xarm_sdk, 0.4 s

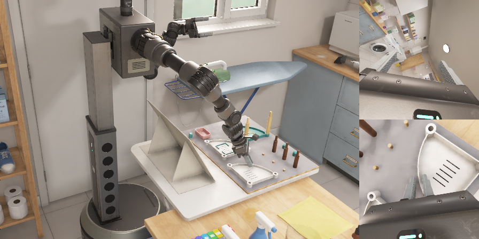R 407 -692 932, 39 -31 -87, -61 -79 0, 17. L 521 -29 1398, 76 -62 20, -46 -29 84, 110. Base. Camera -622 -1909 2010, 41 77 -48, 89 -44 4
right.set_servo_cartesian([406.8, -692.0, 932.2, 179.9, -29.9, -37.5])
right.set_gripper_position(134)
left.set_servo_cartesian([521.1, -29.0, 1397.9, 76.5, -30.4, 57.6])
left.set_gripper_position(850)
base.move(0.0, 0.0, 0.0)

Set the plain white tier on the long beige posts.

right.set_servo_cartesian([406.5, -691.6, 931.9, 179.8, -30.4, -37.5])
right.set_gripper_position(19)
left.set_servo_cartesian([521.3, -28.9, 1397.8, 76.5, -30.4, 57.6])
